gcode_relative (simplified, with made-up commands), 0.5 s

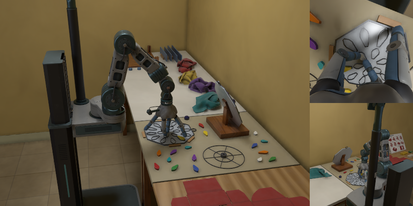R 364 -181 30, 0 -1 -100, 47 88 -1, 15, tips 0 -15 156, 109 0 150, 0 19 157, -98 0 156. Base. Camera 23 -1645 884, 17 89 -42, 98 -19 0

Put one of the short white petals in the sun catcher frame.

G91 G1 X0.2 Y-0.2 Z2.1 A0.5 B-0.2 C-0.1 S0.1
